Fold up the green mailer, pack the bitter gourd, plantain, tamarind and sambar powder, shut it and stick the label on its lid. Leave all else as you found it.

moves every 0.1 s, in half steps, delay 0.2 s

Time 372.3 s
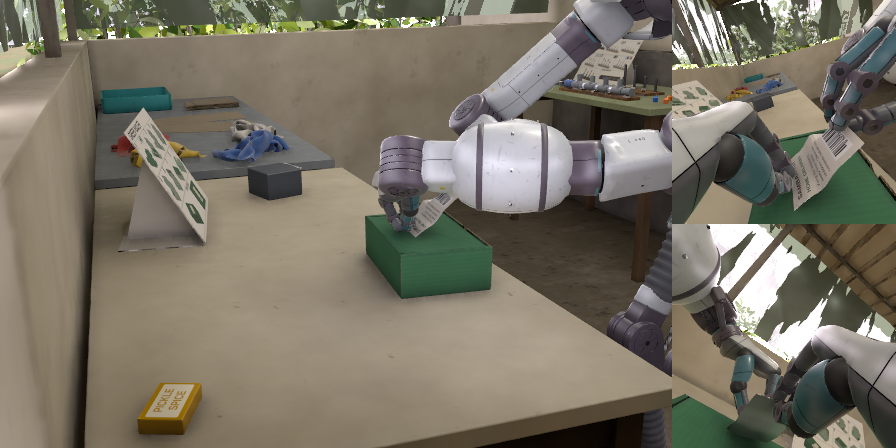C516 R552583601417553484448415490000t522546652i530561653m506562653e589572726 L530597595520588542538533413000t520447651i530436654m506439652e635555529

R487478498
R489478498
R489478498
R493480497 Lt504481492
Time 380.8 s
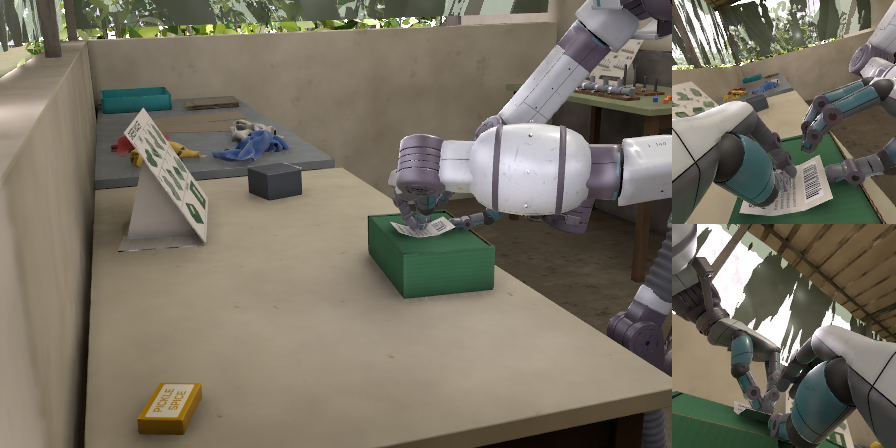C516 R554596602410541485457411514030t521530652i530581654m506581654e602586720 L538597597520588542538533413000t520446651i532437654m505438652e641557524

Rt500499501 Lt503492497i501508497m500502500
Lt502499499i501503499m500499501
Lt501504500i500499500m500497502
R501496504t501495500i500504500m500504500 L500506500
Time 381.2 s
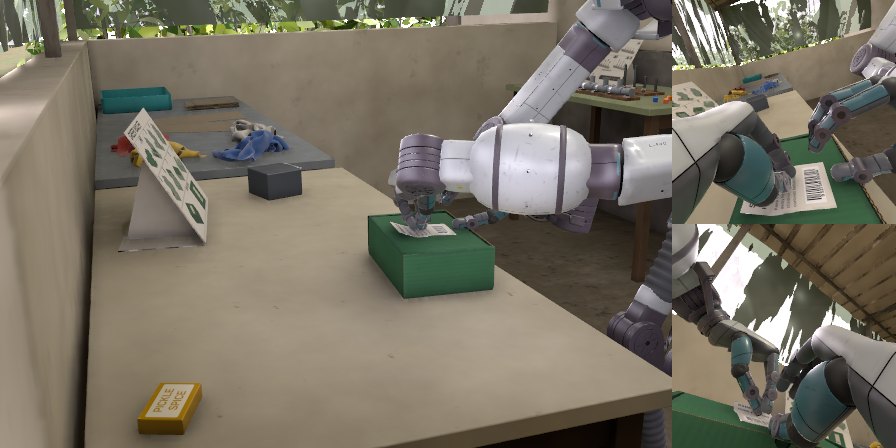C516 R556596602410541485457411513030t520530653i530581654m506581654e602586720 L538597597520588542538533413000t519446651i531437654m505438652e641557524

R510468533t501490500i500508500m500508500 L502488500m499497502
R517438568t501489500i500510500m500510500e520496572 L500468500
R512428597t500490500i500511500m500511500e519484600 L498462500
R503440611t500491500i500511500m500511500e509466610 L494474501t501491498i500506498m500503499
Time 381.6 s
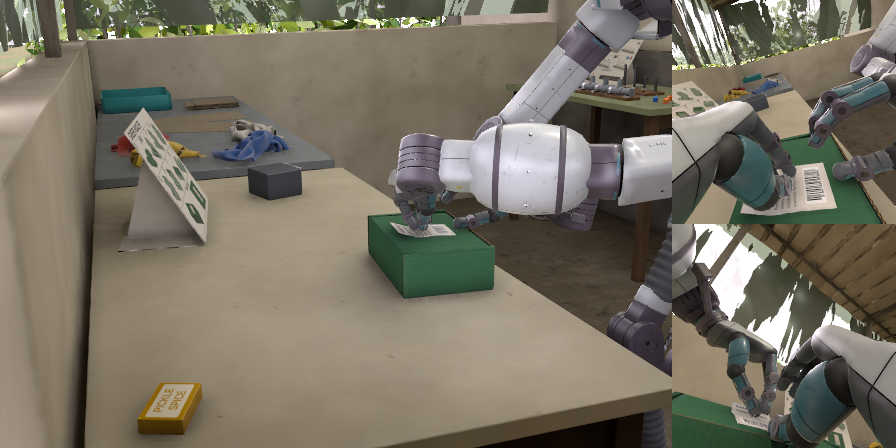C516 R556593604410541485457411513038t521526653i530584654m506584654e602586723 L538597596521588542538533413000t520450651i531435654m505437654e641557524

R488450616t500490500i500511500m500512500e500446616 L485494499t502483494i499512495m501506497
R479460614500498502500t500489500i500511500m500511500 L475504495t503479492i499514494m501507496
R479470606506486499500t500490500i500511500m500510500e527430639 L478514494t502488495i499509496m501504498
R484478599511472496500t500494500i500507500e548420658 L489520498t501496499i499504499m501501500
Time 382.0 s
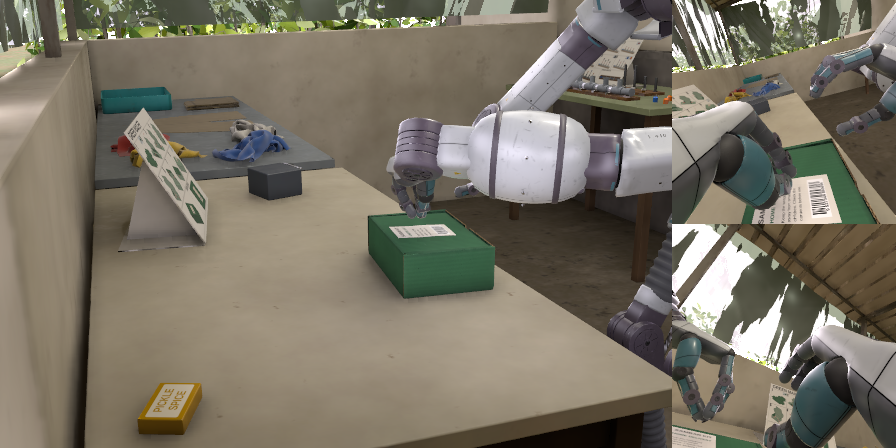C516 R557580626410542485456411513064t521514653i530598654m506598654e605579745 L536591596521588542538532413000t520447651i531437654m505437654e640554523

R491480591515464495500t500498500e557402662 L498518502t500504501i499499501m500499501
R494482585517460495500t500501500e558382652 L500516502t500504501i499498501m500499501
R492486577519456492500t500502500e555362638 L500516498i500499500
R490488575519454492500t500503500e555346626 L500518498
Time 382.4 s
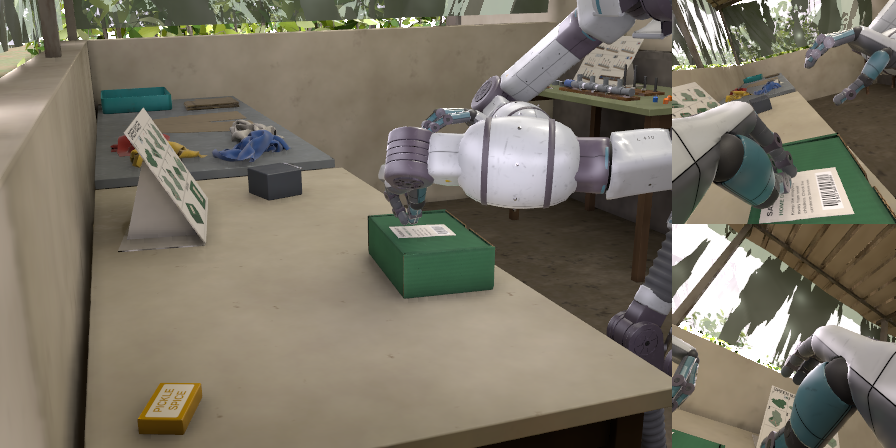C516 R554575646415546473453412500083t521504653i530608655m506608654e613562775 L533594596521588542538533413000t520448651i532436655m506437654e637555526

R490486577519454492500e551336608 L500518500t501497499i500503499m500501499
R494490562515464493500e537366574 L500514500t502487495i499509496m501504497
R498498533507480495500e517426535 Lt503479492i498514494m501507497
Re504480509 L502500498t502486495i499509496m501505498
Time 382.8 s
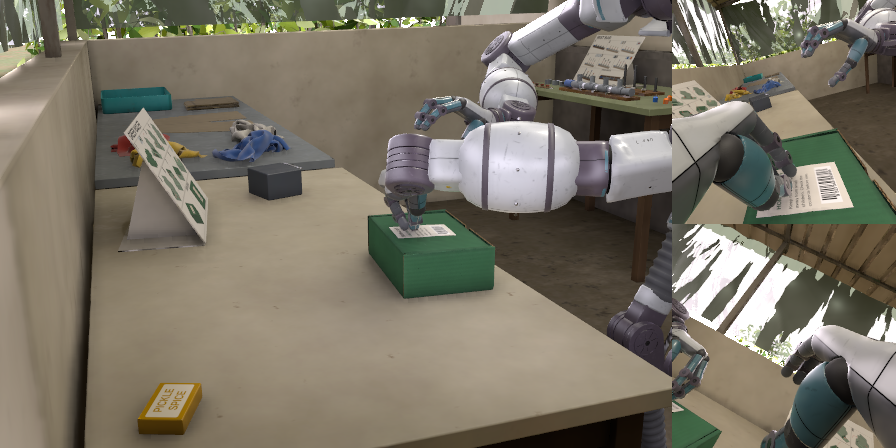C516 R553572661429554456453416473080t521507653i530608655m506608654e624533801 L533597596521588542538533413000t519450651i532435655m505437654e637555527

R496502499 L502478498t501495499i499503499m500502500
L506466499t501503501i499498501m500499501e505484483
L515464503t500504501i499498501
L534484508
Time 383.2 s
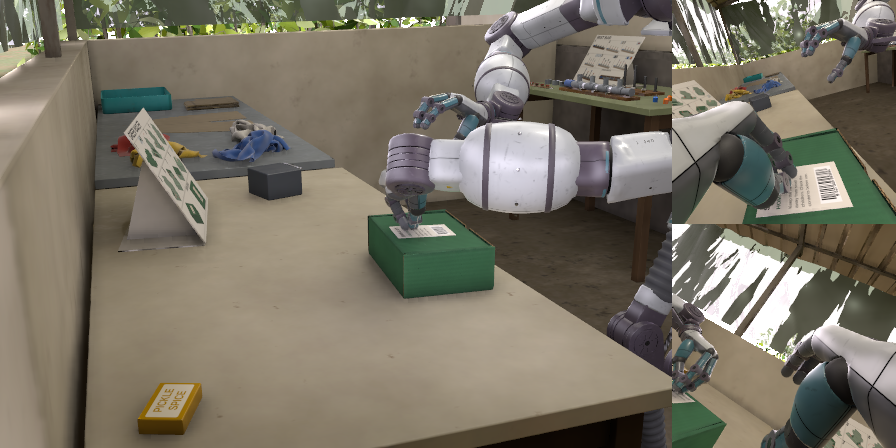C516 R553572665434558452453418466080t521507653i530608655m506608654e626523805 L533596596521588542538532413000t520447651i532437654m506437654e638556526

L551498511
L561500511t501497499i500503499m500501499
R500500498 L565502512t502487495i500509496m500504497
L555506512t503478491i499515493m500507496e544508475
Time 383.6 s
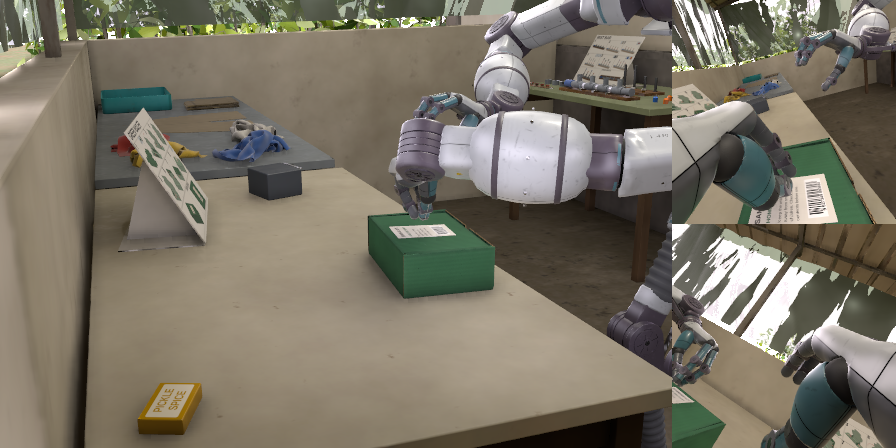C516 R553571665434557452453418466080t521507653i530608655m506608654e626523805 L540591597521588542538532413000t519451651i531435655m506437654e642555521

L538516507t502486495i499509496m500505498
L519522504t501495499i499503499m500502500
L507524503t500503501i498497501m500499501
L498520500t500503501
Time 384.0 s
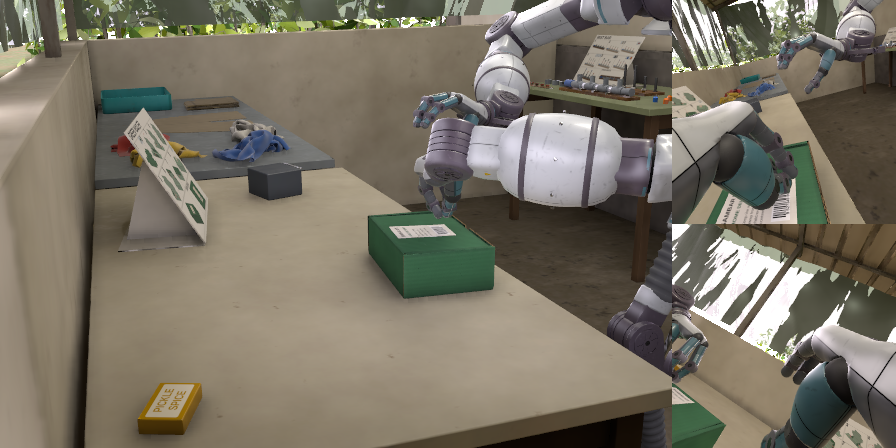C516 R553571665434557452454418466080t521507653i530608655m506608654e626523805 L551593599520589542538532413000t520446650i533439653m505438653e652557516

L498518500
L500516500
hold
hold
